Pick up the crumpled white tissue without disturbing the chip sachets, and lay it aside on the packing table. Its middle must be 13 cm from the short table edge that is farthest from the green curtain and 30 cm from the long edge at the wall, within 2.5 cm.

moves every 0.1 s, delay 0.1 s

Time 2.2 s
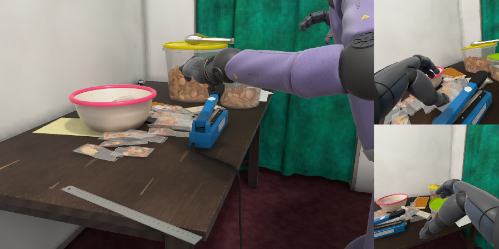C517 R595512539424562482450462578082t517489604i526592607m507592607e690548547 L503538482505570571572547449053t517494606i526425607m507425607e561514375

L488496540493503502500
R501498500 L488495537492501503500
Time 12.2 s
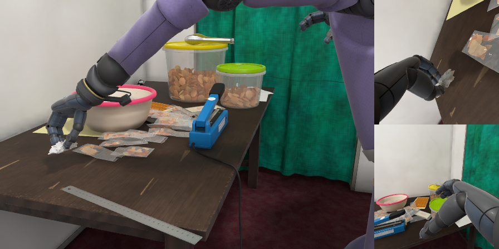C517 R595512539424562482450462578082t517489604i526592607m507592607e689548547 L425566439475590465589508456010t517474605i526449606m507449606e511486413

L500518497
L501507498
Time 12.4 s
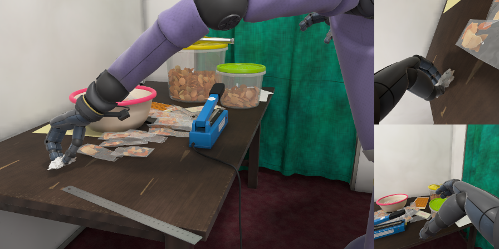C517 R595512539424562482450462578082t517489604i526592607m507592607e689548547 L425574438476590465590508458010t517474605i526449606m507449606e511493414

L501501499
hold
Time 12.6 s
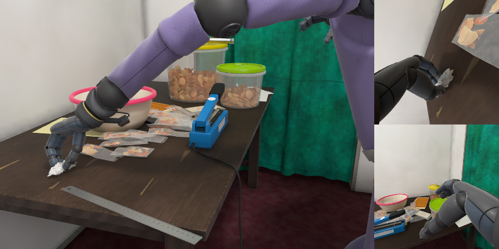C517 R595512539424562482450461578082t517489604i526592607m507592607e689548547 L424576438475590465590508458010t517474605i526449606m507449606e511495414

hold
hold
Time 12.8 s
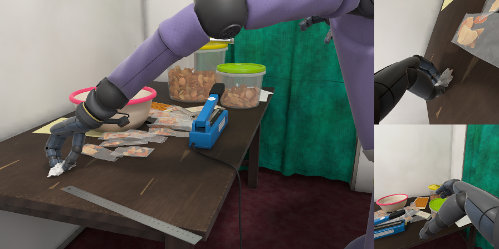C517 R595512539424562482450461578082t517489604i526592607m507592607e689548547 L424576438475590465590508458010t517474605i526449606m507449606e511495414

hold
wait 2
L501499499
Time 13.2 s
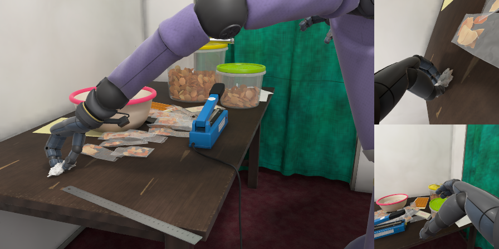C517 R595512539424562482450461578082t517489604i526592607m507592607e689548547 L424576438475590465590508458010t517474605i526449606m507449606e511495414

L501501499
L502501500
